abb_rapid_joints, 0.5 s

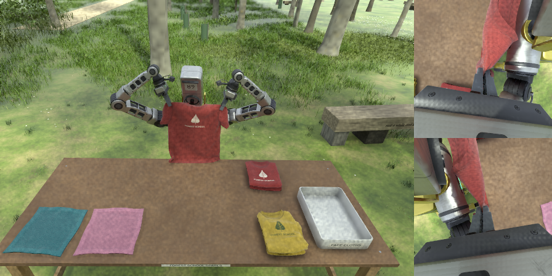R joints 150 53 -71 110 -26 104 3, 173 -147 1146, 13 38 -92, 99 -12 9, 3. L joints 134 52 -60 109 -31 107 -8, 205 158 1131, 5 -39 -92, -99 8 -9, 4. Torso joints 226. Base. Camera 1556 -55 1803, -83 8 -54, 8 100 2
T_ROB_R: MoveAbsJ [149.6,52.6,-70.8,109.7,-26.3,103.6,3.4], vmax, fine, tool0;
T_ROB_R: g_MoveTo 3.1;
T_ROB_L: MoveAbsJ [133.7,52.3,-60.4,109.1,-31.0,107.3,-7.6], vmax, fine, tool0;
T_ROB_L: g_MoveTo 3.6;
Set_torso [226.1];
Set_base [0.0,0.0,0.0];

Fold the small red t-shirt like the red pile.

T_ROB_R: MoveAbsJ [148.3,51.3,-70.6,109.3,-26.8,102.8,1.3], vmax, fine, tool0;
T_ROB_R: g_MoveTo 0.1;
T_ROB_L: MoveAbsJ [134.9,54.2,-59.9,110.2,-29.9,108.0,-4.8], vmax, fine, tool0;
T_ROB_L: g_MoveTo 5.8;
Set_base [1.0,0.0,-0.9];
